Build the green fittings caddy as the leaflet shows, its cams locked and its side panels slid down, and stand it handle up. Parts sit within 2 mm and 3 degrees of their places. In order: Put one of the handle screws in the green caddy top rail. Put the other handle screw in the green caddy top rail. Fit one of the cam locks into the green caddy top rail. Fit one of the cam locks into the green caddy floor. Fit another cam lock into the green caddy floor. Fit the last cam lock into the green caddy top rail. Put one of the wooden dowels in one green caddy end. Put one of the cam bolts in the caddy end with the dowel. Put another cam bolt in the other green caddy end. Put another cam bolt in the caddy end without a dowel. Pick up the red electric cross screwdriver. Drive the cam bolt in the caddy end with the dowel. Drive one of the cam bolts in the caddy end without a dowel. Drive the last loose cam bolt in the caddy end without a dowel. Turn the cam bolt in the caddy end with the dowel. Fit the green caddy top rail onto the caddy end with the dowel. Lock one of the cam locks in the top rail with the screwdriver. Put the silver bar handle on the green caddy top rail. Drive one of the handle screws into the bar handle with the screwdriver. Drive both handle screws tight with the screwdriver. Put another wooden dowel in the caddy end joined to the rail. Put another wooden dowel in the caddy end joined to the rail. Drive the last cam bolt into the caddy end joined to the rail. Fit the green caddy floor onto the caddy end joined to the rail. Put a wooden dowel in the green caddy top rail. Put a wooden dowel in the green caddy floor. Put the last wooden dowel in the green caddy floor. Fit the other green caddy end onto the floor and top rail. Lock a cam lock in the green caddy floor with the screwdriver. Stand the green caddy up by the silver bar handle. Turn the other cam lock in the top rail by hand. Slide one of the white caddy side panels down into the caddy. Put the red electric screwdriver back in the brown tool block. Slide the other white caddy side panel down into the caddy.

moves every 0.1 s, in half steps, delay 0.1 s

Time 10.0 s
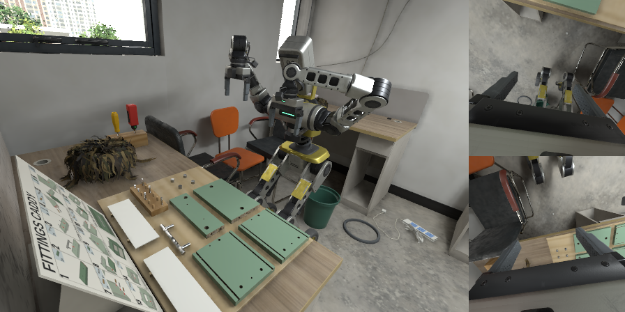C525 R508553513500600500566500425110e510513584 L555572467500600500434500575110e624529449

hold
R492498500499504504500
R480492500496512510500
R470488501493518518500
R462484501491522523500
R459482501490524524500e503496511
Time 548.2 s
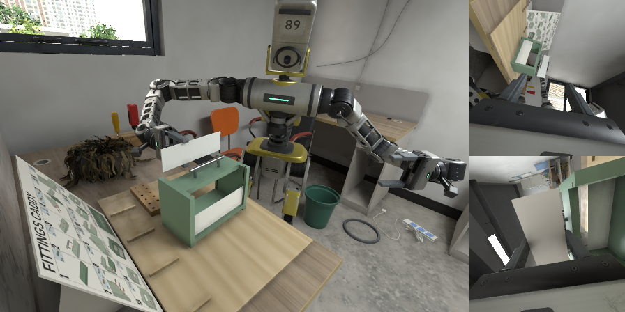C525 R471575407575500434500600500069e426549511 L616575396401501489500400496078e663590472

hold
R500500500
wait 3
R500506500
R499510499
R499512499
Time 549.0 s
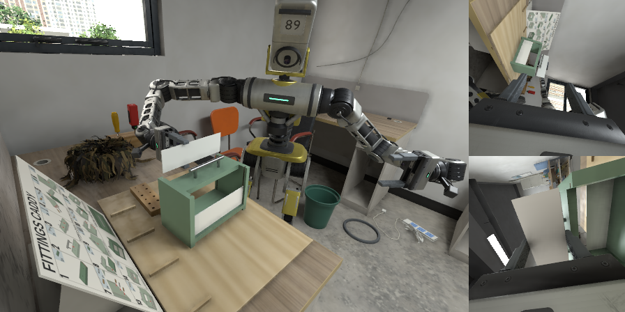C525 R471576407575500434499600499069e426549510 L616575396401501489500400496078e663590472

R500512500
hold
hold
hold
R500502500499498499500
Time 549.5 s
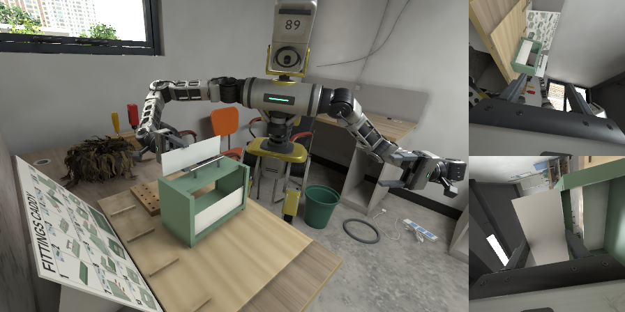C525 R471578407575500434499600499069e426550510 L616575396401501489500400496078e663590472

R500504500
R500506500
R500506500
R500506500
R500506500
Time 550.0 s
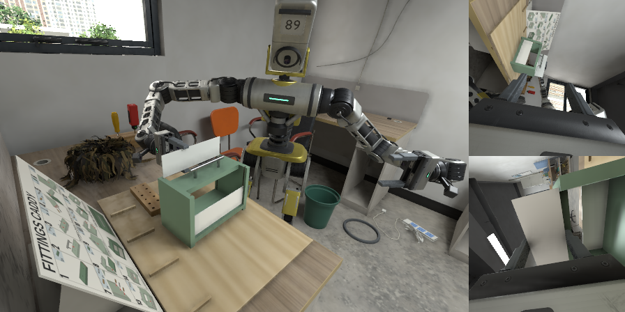C525 R471579407576499435500600499069e427551509 L616575396401501489500400496078e663590472

R500506500
R499508499
R499510499
R497512497
R496512496
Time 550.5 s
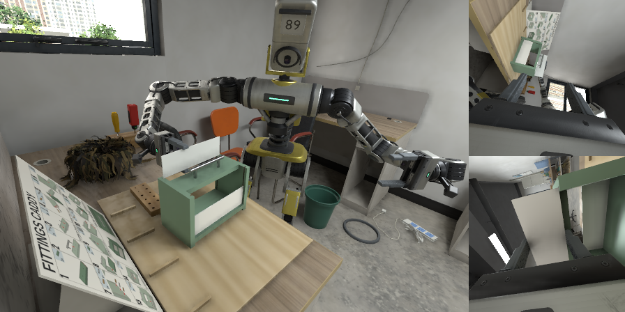C525 R471579407576498435501600499069e427551508 L616575397401501489500400496078e663590472

R500500500500500500500
hold
hold
hold
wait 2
R499502499501500501500
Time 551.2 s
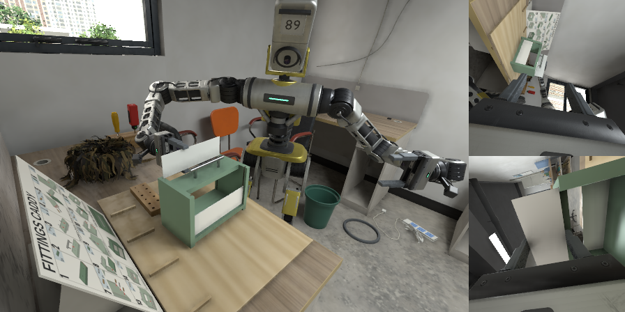C525 R471579407576498435502600499069e427551508 L616575396401501489500400496078e663590472

hold
R501502499501500501500
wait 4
R499500501
hold
R497500503
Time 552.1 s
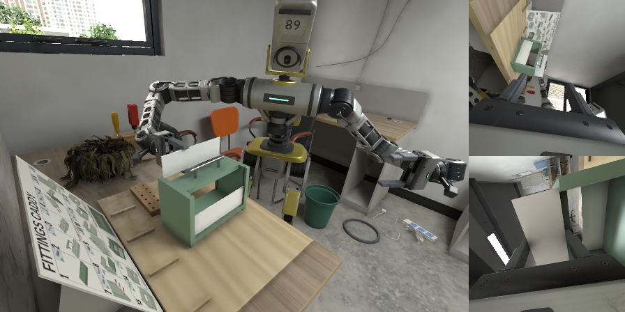C525 R471579406576499435500600499069e427551508 L616575396401501489500400496078e663590472

hold
R497500503
hold
hold
R499500501
R500500500
hold
hold
R500500500
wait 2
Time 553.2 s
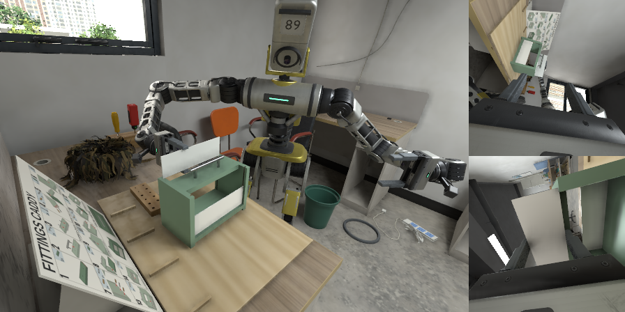C525 R471579406575499434501600499069e427551509 L616575396401501489500400496078e663590472

hold
R500504500
R500506500
R500506500
R500506500
R499506499
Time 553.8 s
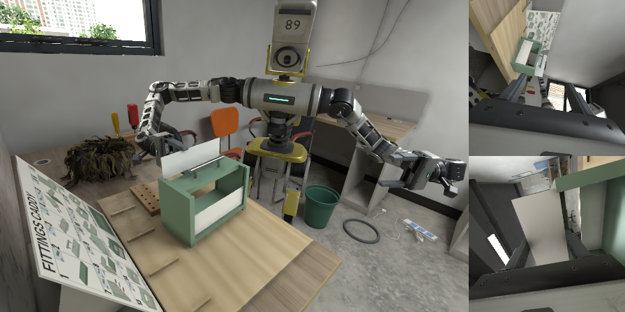C525 R471580406576499434501600499069e427551508 L616575396401501489500400496078e663590472

R497504497
R496502496
R496502496
R496502496
hold
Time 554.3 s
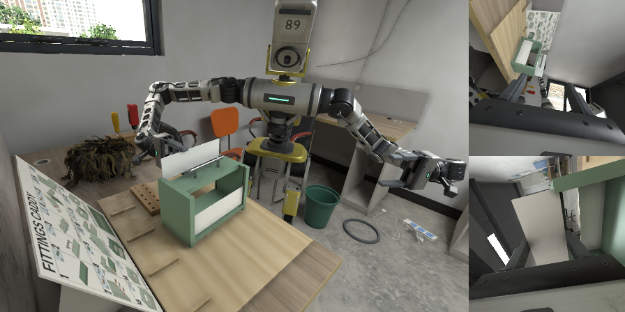C525 R471581406576499435501600499069e427552508 L616575397401501489500400496078e663590472

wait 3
R497506497
R499512499501500501500
R499520499
R497524500
R497526500
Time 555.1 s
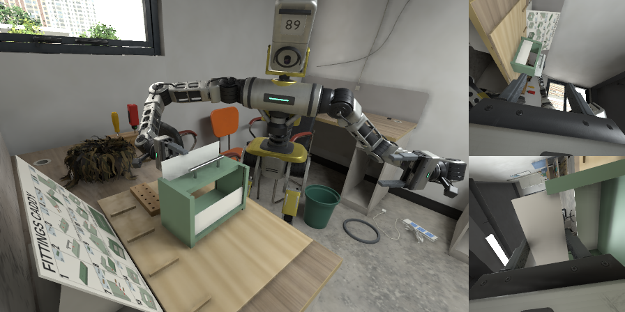C525 R471584406576500435500600500069e427552507 L616575396401501489500400496078e663590472

R499530499
R499534499
R497540500
R497546500
R500552500
